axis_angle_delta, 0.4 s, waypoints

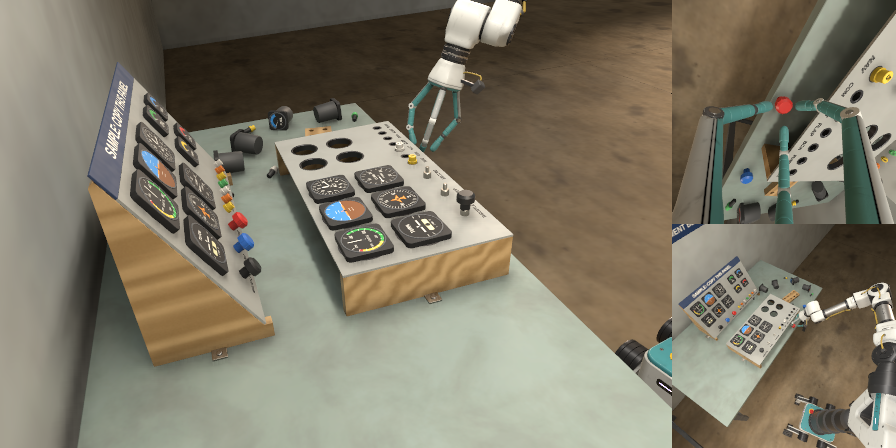R 471 -564 865, 34 -6 -94, 92 -16 35, 41, tips 0 -27 200, 23 13 199, -23 14 199. Base. Camera 1146 415 1392, -34 -78 -53, -89 44 -8

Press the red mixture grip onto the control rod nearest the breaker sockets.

position: 1.1 -0.2 -3.1; gripper: 4.0; thumb: 0.0 0.2 0.0; index: -0.1 0.0 0.0; middle: 0.1 0.0 0.0
base: 0.0 0.0 0.0
